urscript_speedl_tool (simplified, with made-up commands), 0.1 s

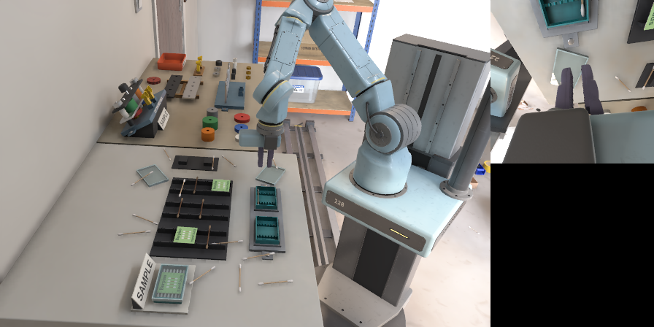R 87 571 893, 0 100 -6, -100 0 -4, 12. Camera 639, 3 54 84, 100 -5 0

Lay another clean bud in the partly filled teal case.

speedl(in_tool([-0.204, -0.074, -0.021, 0.02, 0.16, -0.16]), a=5)
rq_move(212)
